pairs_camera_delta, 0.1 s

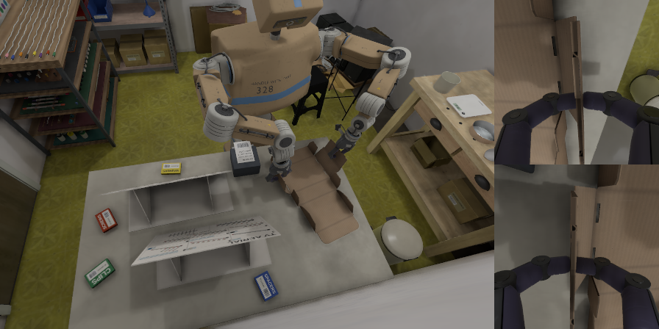R 137 59 1032, 8 47 88, 91 -39 13, 0, tips 0 -12 130, 0 2 130. L 397 -32 1103, -18 56 81, 90 -24 37, 0, tips 0 12 130, 0 -2 130. Base. Camera 973, 6 -52 -85

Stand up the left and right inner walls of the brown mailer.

R: position x=-3 y=+1 z=+1 rotation rx=+0.9 ry=+1.3 rz=-0.7 thumb thumb_x=+0 thumb_y=-2 thumb_z=+0 index index_x=+0 index_y=+2 index_z=+0 | L: position x=+3 y=+0 z=+2 rotation rx=-0.3 ry=-1.4 rz=+0.8 thumb thumb_x=+0 thumb_y=+2 thumb_z=+0 index index_x=+0 index_y=-2 index_z=+0 | base forward=+0 left=+0 turn_left=+0.0
